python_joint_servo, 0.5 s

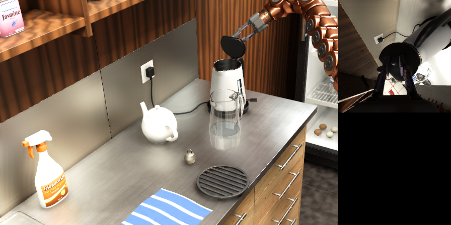R joints 64 24 14 -1 48 34 -143, 371 -692 297, 82 -3 -57, -52 36 -78, 22. Torso joints 645. Camera 883 1065 991, -10 -87 -49, -98 16 -8
arm.servo_j([1.112, 0.415, 0.242, -0.022, 0.844, 0.599, -2.500])
arm.gripper.move(0.022)
torso.move(0.645)

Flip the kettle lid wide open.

arm.servo_j([1.118, 0.416, 0.243, -0.020, 0.860, 0.597, -2.492])
arm.gripper.move(0.000)
